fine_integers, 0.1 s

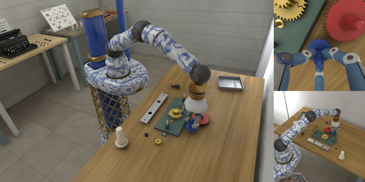R 659 4 891, -3 0 -100, 93 37 -3, 12, tips 0 -15 145, 12 7 145, -12 7 145. Base. Camera 1027 -524 1504, -68 46 -57, 60 79 -8
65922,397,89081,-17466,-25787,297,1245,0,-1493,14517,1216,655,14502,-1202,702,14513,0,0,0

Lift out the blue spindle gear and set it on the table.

65943,403,88353,-17496,-25846,226,36,0,-1193,14417,816,555,14302,-902,502,14313,-11,7,0
